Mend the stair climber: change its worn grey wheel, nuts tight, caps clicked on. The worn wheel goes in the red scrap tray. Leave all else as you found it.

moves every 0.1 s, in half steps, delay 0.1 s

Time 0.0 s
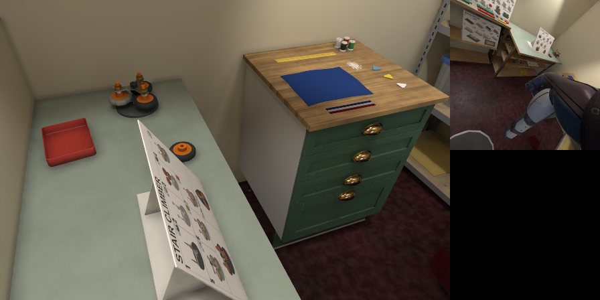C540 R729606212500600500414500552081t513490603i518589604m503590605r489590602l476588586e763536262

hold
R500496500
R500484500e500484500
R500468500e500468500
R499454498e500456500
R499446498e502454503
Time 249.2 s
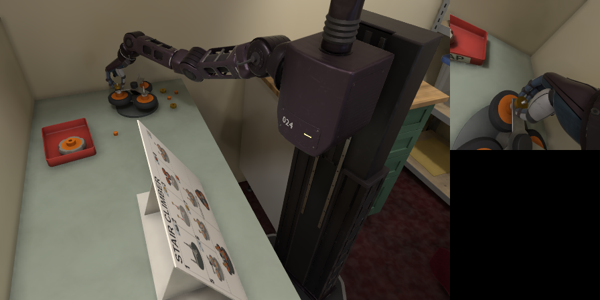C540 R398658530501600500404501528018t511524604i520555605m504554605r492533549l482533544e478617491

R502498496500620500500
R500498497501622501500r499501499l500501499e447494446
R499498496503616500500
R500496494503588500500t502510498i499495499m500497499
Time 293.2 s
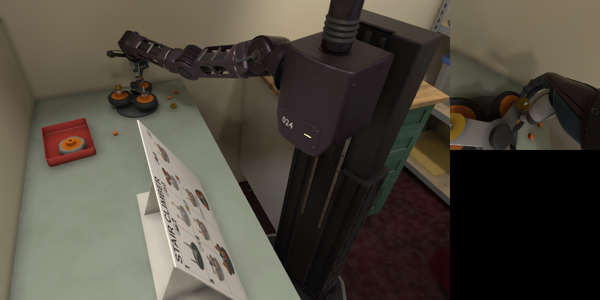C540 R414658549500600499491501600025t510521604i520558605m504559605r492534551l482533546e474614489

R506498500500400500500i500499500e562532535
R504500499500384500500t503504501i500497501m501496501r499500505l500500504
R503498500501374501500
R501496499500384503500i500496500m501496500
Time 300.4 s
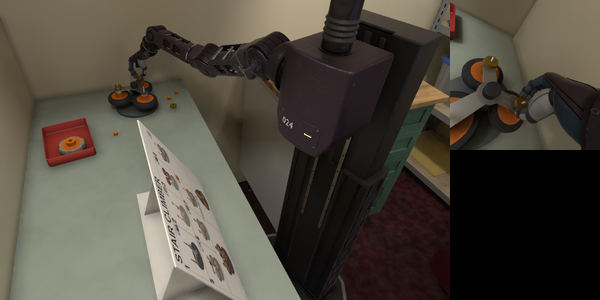C540 R415658549500600499411501545020t512523604i520556605m505556605r492534554l482533548e489617500

R500498494500624500500t501515495i499492498m499492497r500500498
R499498496501614501500t502517495i499491498m499491497r500500498l500500498e441488462
R500498497503592500500t503519494i498490498m500490497r500500498l500500498
R499498496501574499500r500500498
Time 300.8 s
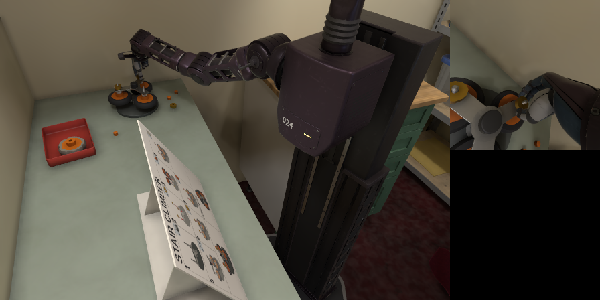C540 R415658549499600499469500595019t510524604i521555605m505555605r492534551l482533546e483621493

R500498497499566499500t504517495i498492498m500491497
R503498497500548500500t502508498i499496499m500496499
Rt501500500i500501500m499500500r500500501l500500501
R500498494499484499500t501498500i500503500m500502500
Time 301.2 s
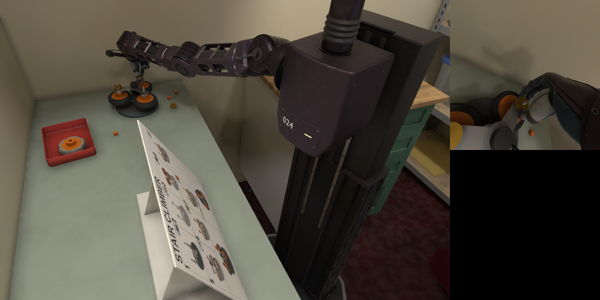C540 R415658549499600500508500600020t509523604i520555605m505556605r492534550l482533545e472612488

R503498494499448499500t501497500i500504500m500503500e542556513
R506500497500428500500t501497500m500502499
R508500500500412500500
R506498500500392500500t501498500r500500501l500500501
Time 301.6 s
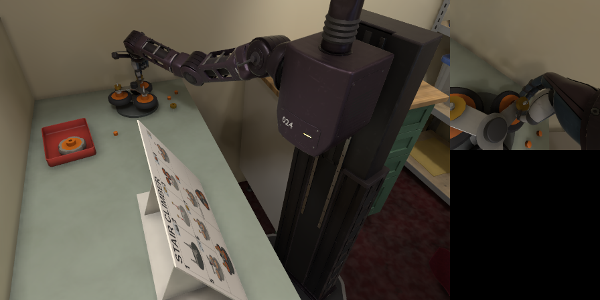C540 R415658549500600499472500596026t510520604i520559605m504560605r492534551l482533546e478620490

R504498499500378500500t503504501i500494500m501496501r500500505l500499504
R503498500500374500500m501497501
R500498500500396503500t502505500i500499499m501496500e503444535
R500496497500444503500i499497499m500499499
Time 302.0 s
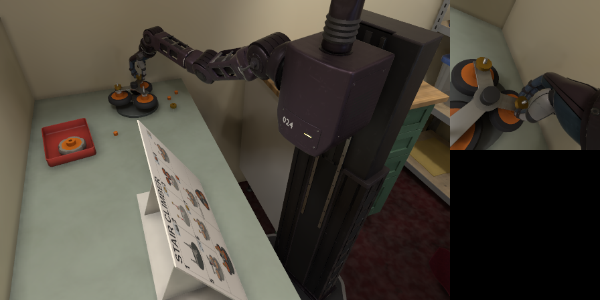C540 R415658549501600500411501545022t513522605i520556606m505557606r492534555l482532550e487621496

R500498497501504501500t500512496i499494498m500496498r500500498l500501499
R502500496499564499500t501519494i499490498m499493497l501500498
R500500494499604499500t501513496i499494499m500496499r500500497l501500498e493538471
R500500494500624500500t502514496i499493498m500496499l501500498
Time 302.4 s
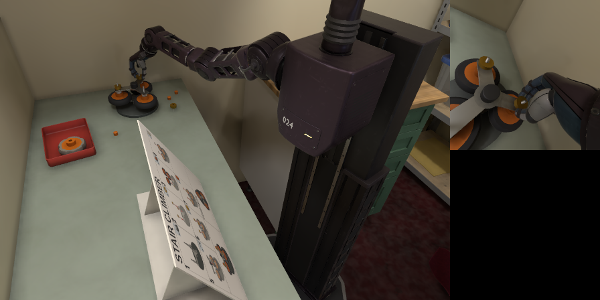C540 R415658549501600499417501556019t512524604i521555605m505555604r492534554l482533549e488620498

R499498496501620501500t503515495i498491497m500495498r500500498l501500498
R499498496503604500500t503517494i498490497m500493497r500500498l500500498
R499498496501586499500t504519494i498490497m500492497r500500498l500500498
R499498496500574500500t504516495i499492498m500494498
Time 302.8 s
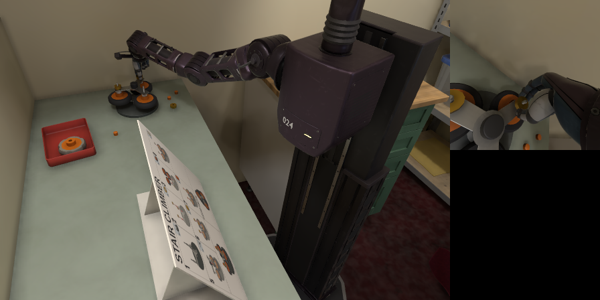C540 R415658549500600500480500598019t510524604i520555605m505555604r492534551l483533546e481621492

R500496497500550500500t502506499i500497499m500498499r499500500l501500500
R500498497500520500500t501499500i500501500m500501500r500500501l500500501
R502498496499476499500t501497500i500503500m500502500
R504500496499444499500t501497500i500504500m500502500l500500501
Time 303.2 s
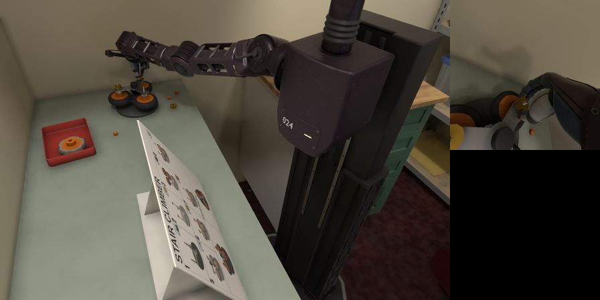C540 R414658549499600500507500600022t509522604i520555605m505557605r492533551l483533546e471611488

R508498500500426500500
R506498500500412500500
R503498497500390500500t502501500i499500500r500500502l500500502
R501498499500378500500t503505500i500496500m500496500r499500504l500500503
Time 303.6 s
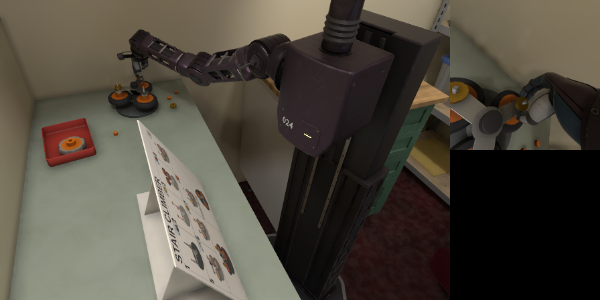C540 R415658549501600499453501588027t510520604i520559605m505559605r492533552l482533547e483622493

R503498500500376503500l500500503
R500496500500402503500i500496500
R500496497500448503500i499499500m499500500
R500498494500512500500t500511497i499494498m500497499r500501498l500500498
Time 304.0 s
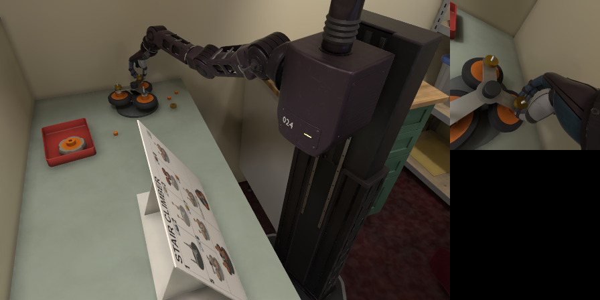C540 R415658550500600500406500533021t513522604i520557605m505556605r491533555l482533550e488618499

R502500493500570497500t501519494i499491497m500493497r500500497
R500500494501608499500t501520493i499491497l501500498
R499498496501624501500t504519494i498489497m500491497r500500498l501501498
R499498496501618501500r500500498
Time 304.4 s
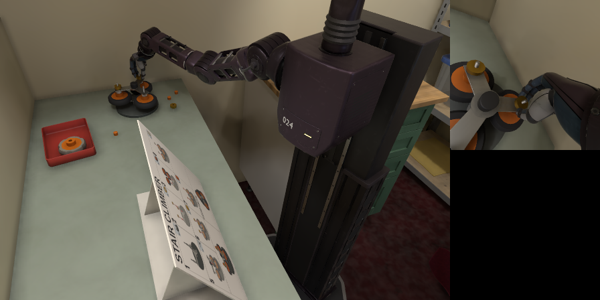C540 R415658549501600500433501574018t510525604i520556605m505555604r491534553l482533548e488622497

R499498496500600500500r500500498l500500498
R499498496501584499500r500500498l500500498
R497498494501572499500
R500496497501550499500t507519494r500501498l500501498
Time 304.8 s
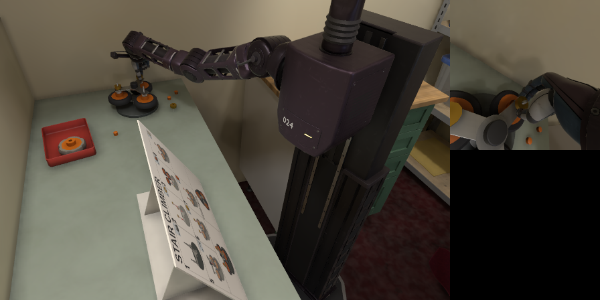C540 R415658549500600500493500600018t509524604i520555605m505555605r492534550l482534545e478618491

R503496497500522500500
hold
Rt508520493r500501498l500501499
hold
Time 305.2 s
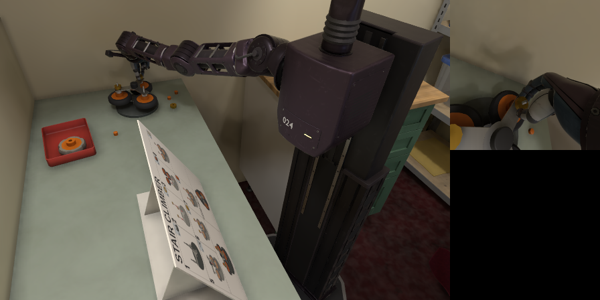C540 R415658549500600500509500600018t510524604i520555605m505555605r492535549l482534544e471610488

Rt504511497i499495499m500495498r500500499
Rt500501500i500499500m500499500r500499501l500499501
R499498496500486500500t499498500i500502500m500502500
R499500496500458500500t500496500i500504500m500504500r500500501
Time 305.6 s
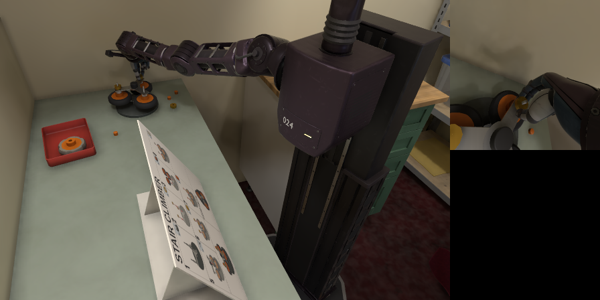C540 R415658549500600500508500600020t509523604i520556605m505555605r492534548l482535544e471610488

R503500497500436500500
R507498499500424500500
R506498497500404500500t500498500r500500501
R504498499500386500500t503505500i500495500m500496500r500499507l501499506
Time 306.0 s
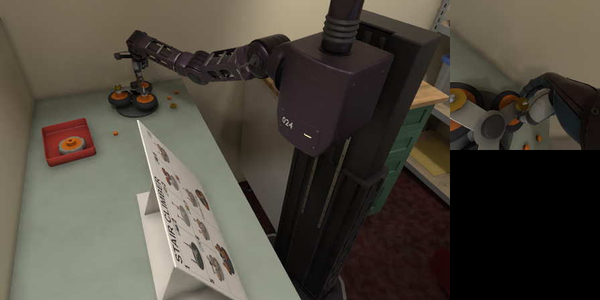C540 R415658549500600500464500593027t509520604i520560605m505559605r492534549l481534544e481620492

R503498500500378500500
R500496500499384501500i500495500m500496500
R500498497500418503500i500498499m500499499
R499498496500466503500t501511497i499494498m500497498r500501498l500500499
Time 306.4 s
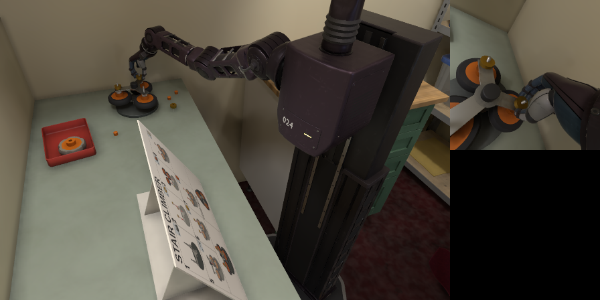C540 R415658550500600499408501539022t513522605i520557606m505556605r492533555l482533550e488619499

R502498496500528500500t501517494i499492497m500494497r500500497l500500498
R502498496500580497500t500514496i499495499m500496499
R500498494501612499500t501515495i499494498m500495498r500500498l501500498
R499498496500624500500t501516495i498492498m500493498r500500498l501500498
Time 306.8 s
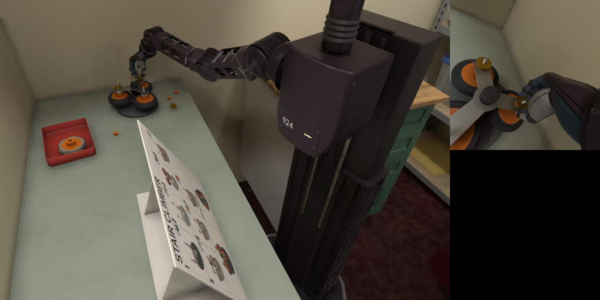C540 R415658549501600499421501562020t511524604i520556605m505556605r492534553l482533548e489620498

R499498496501614501500t503517494i498491497m500492497r500500498
R500498497503594500500r500500498l500500498
R499498496501578499500t505517494r500500498
R499498496500568500500t504513496i499494498m500494498
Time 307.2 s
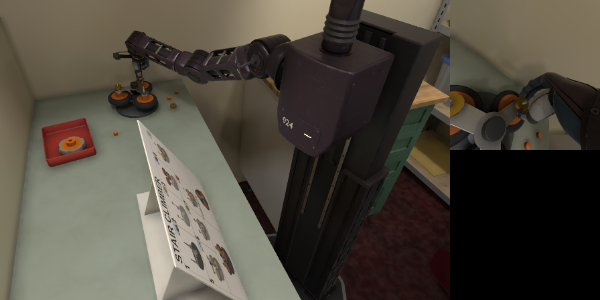C540 R415659549500600500483500599019t509524603i520555605m505556604r492534550l482533546e481620492

R503496497500544500500t502505499i500498499m500498499r500500501l500500501
R503496497500512500500t501499500i500502500m500501500
R502498496499474499500t501497500i500504500m500503500
R504498496499446499500
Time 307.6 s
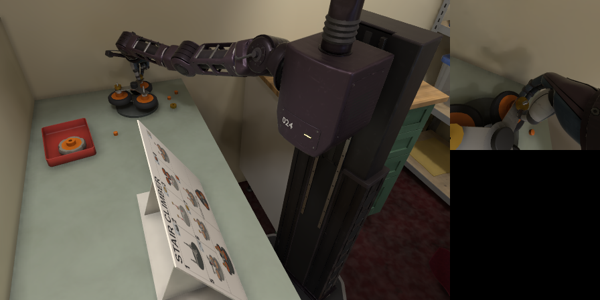C540 R415658549499600500506500600022t508523604i520557604m505558605r492533551l482533546e472611489

R507498499500430500500i500501500
R507498499500416500500
R504500499500396500500t502498500i500500501r500500502l500500501
R501500499500382500500t504503501i500498501m500496501r500500505l500500504
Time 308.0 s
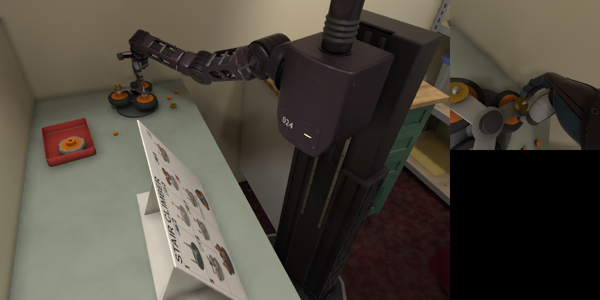C540 R415658549501600499454501589026t509521603i520559605m505559605r492533551l482533546e483621494

R503498500499380501500t503503501i500497501
R500496500500398503500i500495500m500496500
R500496497500440503500i500498499m500499499
R500498494500496500500t500510497i499495498m500496498r500501498l500500499
